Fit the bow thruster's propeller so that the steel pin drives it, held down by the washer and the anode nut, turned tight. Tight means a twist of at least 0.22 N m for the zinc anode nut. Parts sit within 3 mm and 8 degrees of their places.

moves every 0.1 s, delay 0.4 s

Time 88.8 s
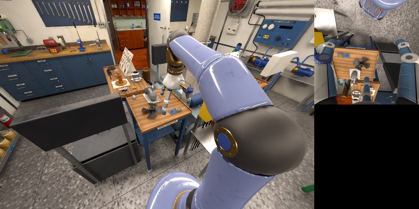C540 R515582349500600500400500500142t500418647i571541647m429541647e530534270

hold
B502499502
B507497506
B513493512
B519490518
B526487523
B532485528
B536482533
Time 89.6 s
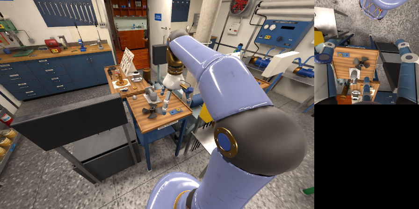C540 R515582349500600500400500500142t500418647i571541647m429541647e530534270

B540480536
B544479539
B547478541
B548477543
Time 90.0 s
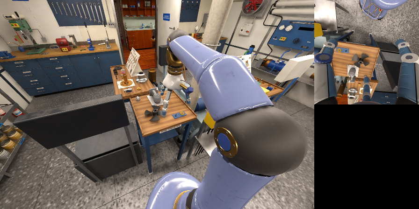C540 R515582349500600500400500500142t500418647i571541647m429541647e529534268

B548477543
B547478542
B545479540
B542480537
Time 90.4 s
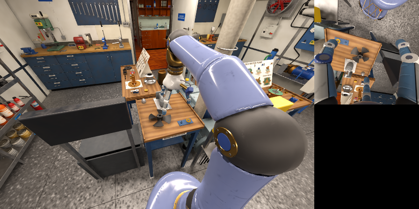C540 R515582349500600500400500500142t500418647i571541647m429541647e529534268

B538481534
B534483530
B529486526
B523489520
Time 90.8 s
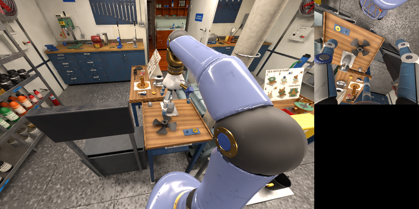C540 R515582349500600500400500500142t500418647i571541647m429541647e530534270

B516492514
B509495509
hold
hold
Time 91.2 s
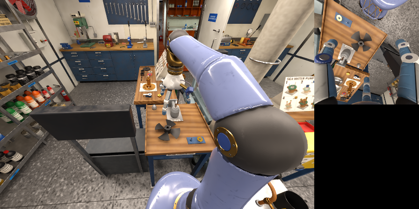C540 R515582348500600500400500500142t500418647i571541647m429541647e530534270

hold
hold
R503503500500504500500t500502500i499499500m501499500
R506508499500510500500t500507500i494497500m506497500
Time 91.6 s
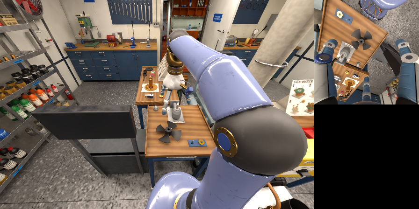C540 R515582349500600500400500500142t500418647i571541647m429541647e530534270

R511514498500517500500t500512500i490494500m510494500
R515520498500523500500t500511500i490495500m510495500
R517523498500527500500t500509500i491495500m509495500
R518524498500529500500t500506500i491495500m509495500
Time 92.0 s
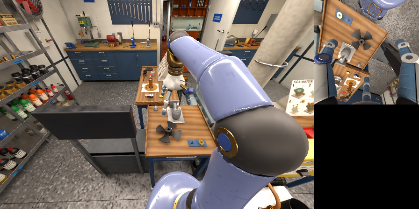C540 R516583348500600500400500507142t500421647i569539647m431539647e530534269

R519525497500530500500t500504500i491495500m509495500
R519525497500530499500t500505500i491495500m509495500
R519525497500530499500t500507500i491494500m509494500
R518525498500530500500t500508500i491494500m509494500
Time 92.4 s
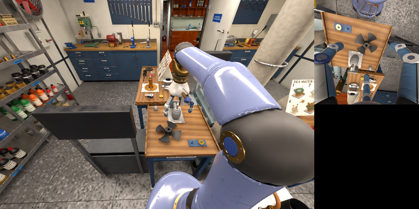C540 R524594347500600500413500549112t500435647i555532647m445532647e531533267

R518525498500530500500t500508500i491494500m509494500
R519525498500530500500t500508500i490494500m510494500
R519525497500530500500t500508500i490494500m510494500
R518525497500530499500t500508500i489494500m511494500
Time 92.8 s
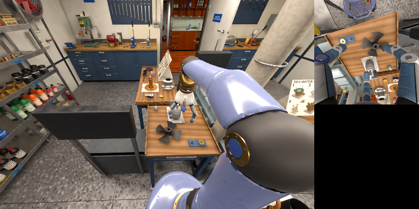C540 R532606346500600500443500582090t500443647i544525647m456525647e532533266

R519525498500530499500t500509500i489494500m511494500
R519525498501530500500t500512499i489494499m511494499
R518525498501530500500t500512499i488494499m512494499
R518525497500530499500t500513500i489494500m511494500
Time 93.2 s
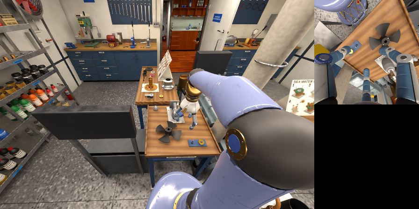C540 R539615345500600499479501598068t500452647i534519647m466519647e533533267

R518525497500530499500t500512500i490494500m510494500
R519525497500529500500t500511500i496497500m504497500
R518524498500528500500t500512500i496497500m504497500
R516522498501526499500t500504500i498499499m502499499
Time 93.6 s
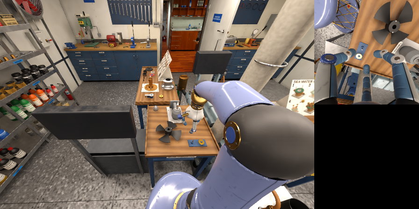C540 R547626344500600500524500597039t500466646i521512647m479512647e534534270

R512516498501520499500t500507497i487493494m513493494
R508510498500513500500t500502500i499500500m501500500
R504505499500506500500t500504501i501501501m499501501
hold
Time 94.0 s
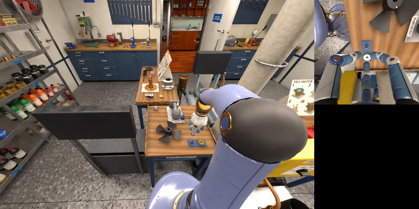C540 R554637343500600500561500579021t500479647i515508647m485508647e535535275

Rt500505498i494497497m506497497
Rt500501500i501500501m499500501
Ri502501501m498501501
hold
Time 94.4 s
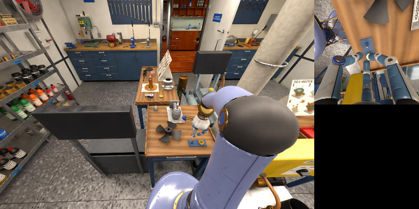C540 R557640342500600500571500571015t500483647i513508646m487508646e535535276

hold
R500505500t500501500i499500500m501500500
R500512501i499500500m501500500
R500521501
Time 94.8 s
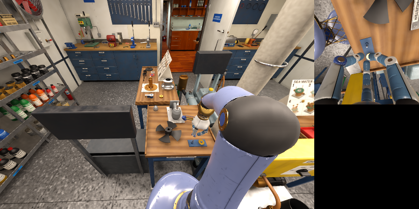C540 R556640342500600500570500571015t500484647i513508646m487508646e535535276

R500528501
R500529500
R500527500
R500521500
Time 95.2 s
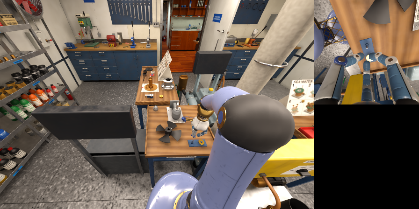C540 R556645343500600500570500571014t500485647i513508647m487508647e535536279

R500515500
R500509500
R500505500
R500502500
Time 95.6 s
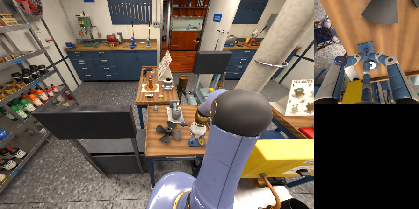C540 R556657343500600500570500571014t500485647i513508647m487508647e536538287

hold
hold
Rt500505500i496497500m504497500
hold
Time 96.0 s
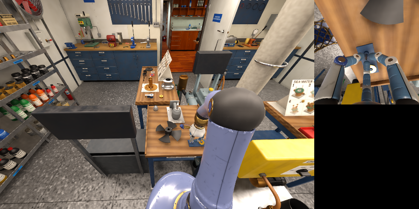C540 R556659343500600500570500571014t500485647i513508647m487508647e536539289

Rt500505500i496497500m504497500
Rt500505500i495497500m505497500
Rt500505500i495497500m505497500
Rt500501500i497498500m501500500
Rt500505497i493496496m507496496
Rt500510494i488493491m513493491
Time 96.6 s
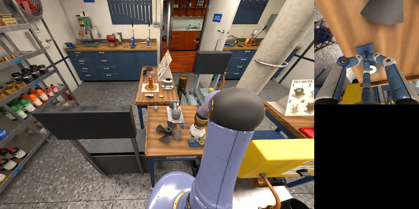C540 R556659343500600500570500571004t500490647i509505647m491505647e536539289

Rt500513492i483491488m517490488
Ri484491488
Ri485491489
R500498500
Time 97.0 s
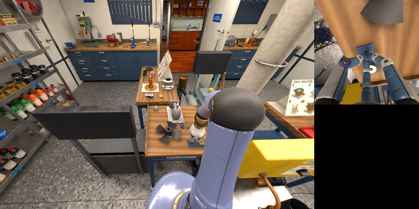C540 R556659343500600500570500571001t500492647i507504647m492504647e536539289

R500495500
R500489500
R500482500
R501475500
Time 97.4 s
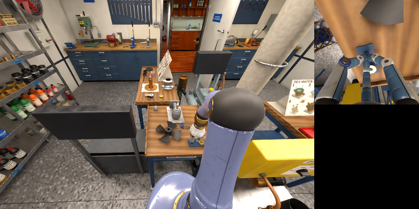C540 R556659343500600500570500571000t500493646i507504646m493504646e536539289

R501469500
R500472501504501500500
R498482503510502500500
R496491506515503500500
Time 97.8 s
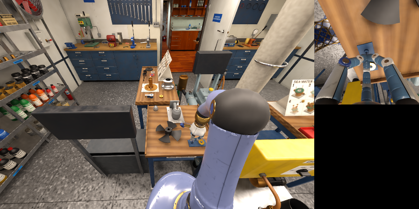C540 R556653343500600500570500571000t500493646i507504646m493504646e536537284

R494494511517503499500
R492494516517503499500
R490494520517504499500
R489494524518504499500
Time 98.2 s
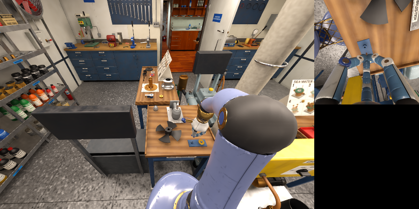C540 R556643344501599510572493569000t500493646i507504646m493504646e535534273

R487494526518504499500
R486495528518503500500
R485496530519503501500
R487497526516502501500
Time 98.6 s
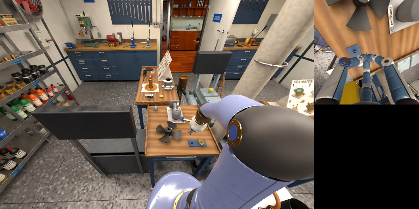C540 R553641352504594534575474561000t500493646i507504646m493504646e534534267

R491499516510501501500
R495499509507500501500e505501504
R497500507505500501500e510501504
R497500508505501501500e514501504
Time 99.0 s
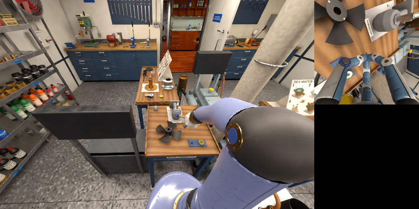C540 R547638366507581559578459548000t500493646i507504646m493504646e533534270

R495497509505500501500e515501503
R495497509505500501500
R495498509505500501500
R493499513508500502500
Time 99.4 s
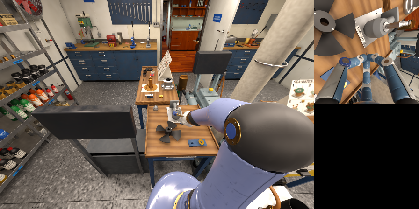C540 R546639370507576564578456544000t500493646i507504646m493504646e537534272

R490499521513500503500
R489500525517500504500e546516526
R489501524519500504500
R491502520519500504500
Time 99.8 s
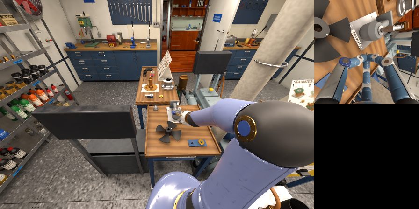C540 R544638373507572570579454540000t500493646i507504646m493504646e543535274

R492504516519500504500
R495505511519500504500
R497506505519500504500
R499507501518500504500
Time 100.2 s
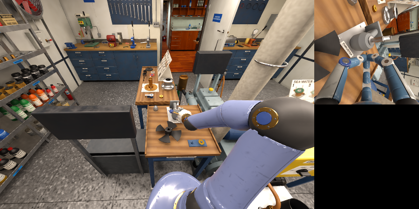C540 R539638385504551586582449527000t500493646i507504646m493504646e561543285

R499508500518499504500
R500509499519499503500
R500510499519499503500
R499508499514499503500
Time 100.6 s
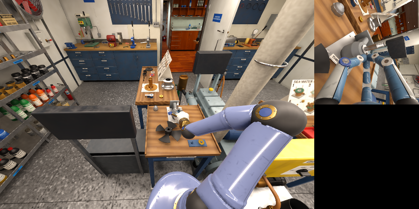C540 R538639388502529596584448514000t500493646i507504646m493504646e576558298

R499505499507499501500
hold
R500501500501500500500
hold
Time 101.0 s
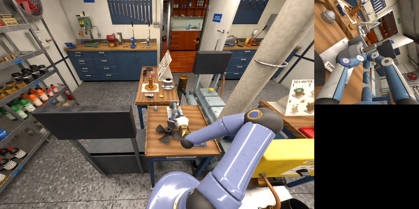C540 R538641388500504600587450502000t500493646i507504646m493504646e585576308

hold
hold
hold
hold
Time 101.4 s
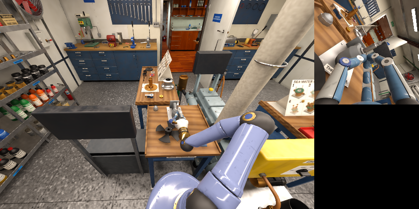C540 R538642388500500600587450500000t500493646i507504646m493504646e586578310

R499501501
R499502502499501500500
R499503502
R499503502499501499500
R499502504
R499501505
R499501505
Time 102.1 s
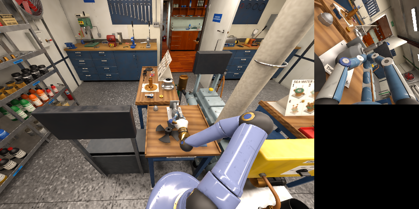C540 R538642388500500600587450500000t500493646i507504646m493504646e585578310

R500500505
R500500505i486492490m516490488
R500499505e501503500
R500499505
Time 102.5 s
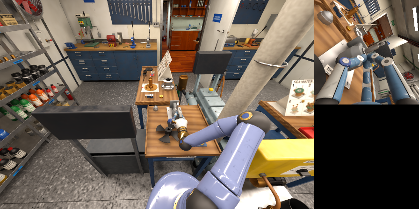C540 R537643390501501600586450500000t500493646i507504646m493504646e585579312

R500499504
R500500503
hold
hold
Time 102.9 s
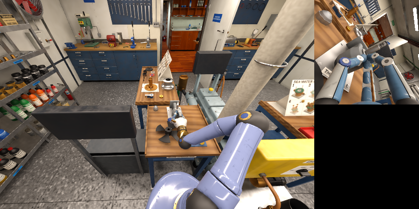C540 R537643393501501600586450500000t500493646i507504646m494504646e585579312

R500500501t500509495i488494493m511492492
Rt500503499i496498498m504497498
R500499501t500499500i501500500m499500500
Rt500499500i501500500m499500500
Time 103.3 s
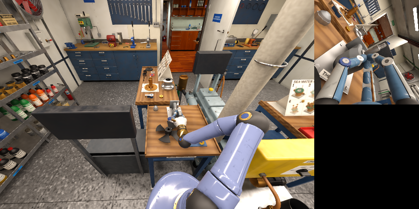C540 R537643393501501600586450500000t500493646i507504646m494504646e585579312

R500499501t500498500i501501500m499501500
Rt500498500i502501500m498501500
Rt500496500i503502500m497502500
Rm497502499
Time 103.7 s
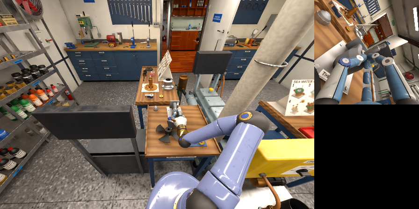C540 R537642393501501600586450500002t500491646i509505647m492505646e585579312

Rt500496500m497501500
hold
Rt500496500
R500500499t500489501i506504500m493504501
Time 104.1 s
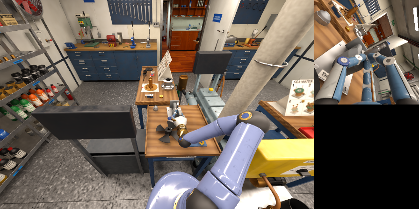C540 R537642394501501600586450500008t500489646i511506646m490507646e584579312

R500499498t500481501i511506500m486507501
R500497496t500476500i513508500m482509500
R500495494499500500500t500479500m489506500
R498493493495500500500t500494500m495503500
R495493493490500500500t500505501
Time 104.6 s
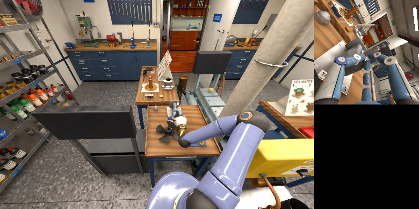C540 R537642393501501600586450500017t500483645i514508646m486509646e585579311

R493495496484500500500t500508501m501500500
R491495498478499500500m501499500
R490496499476499499500
R490496499477499499500
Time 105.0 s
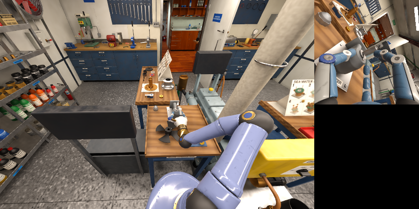C540 R536640390501508600587450503048t500465646i525515647m473516646e583572307

R492497500482499500500
R494497500487500501500
R497498500493500501500
hold
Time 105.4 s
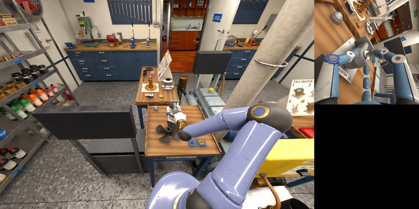C540 R533639390501535594586453517044t500470646i526515647m474515646e571553296

hold
hold
hold
hold
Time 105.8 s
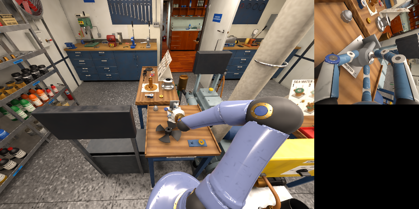C540 R531639390500549587587457525044t500470646i526515647m474515646e565548292

hold
R500500501
R500501503500500499500
R500501505
R500501506
R500500506499500500500e503503504
R500499507e503503503
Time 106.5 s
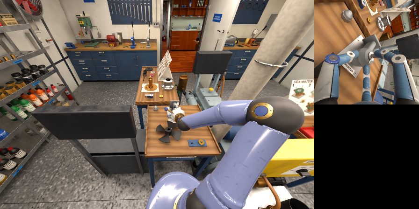C540 R531639390500550587587457525044t500470646i526515647m474515646e565548293

R500498507e501502503
R500499506e499501502
R500499505
R500499503
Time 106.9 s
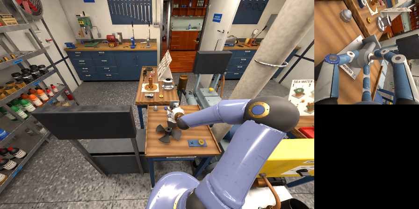C540 R531639393500550586586457525044t500470646i526515647m474515646e566549294

hold
hold
hold
hold
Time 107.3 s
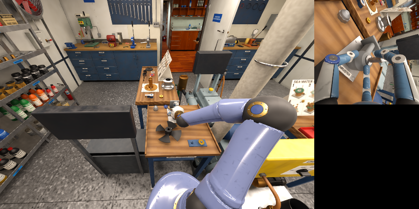C540 R531639395500550586586457525044t500470646i526515647m474515646e565549295

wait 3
Re493496500
Re480490499
R499500500e471487498
Re469488497
R500500500e470490497
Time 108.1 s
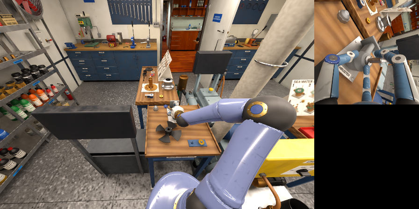C540 R531639395500550586586457525044t500470646i526515647m474515646e564549295

Re472492497
Re474493498
Re475494498
R501499498t500496500i504502500m496503500e479495496
